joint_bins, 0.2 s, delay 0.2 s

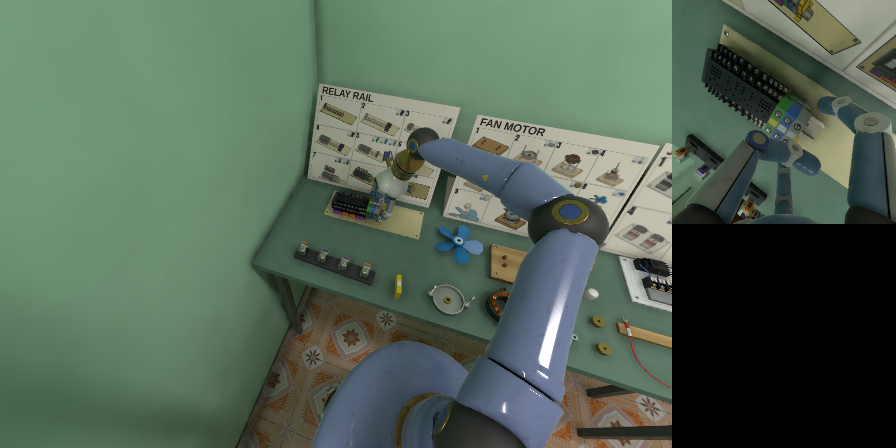R joints 18 69 71 79 129 -62 -41, 579 258 47, -2 34 -94, 0 -94 -34, 70, tips 0 28 103, 44 25 147, -44 25 147. Torso joints 471. Base. Head 20 53. Camera 10 177 687, 57 21 -80, 35 -94 0

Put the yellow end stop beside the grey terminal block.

152 112 135 167 136 137 130 127 128 128 128 128 128 128 128 128 128 128 128 128 128 128 128
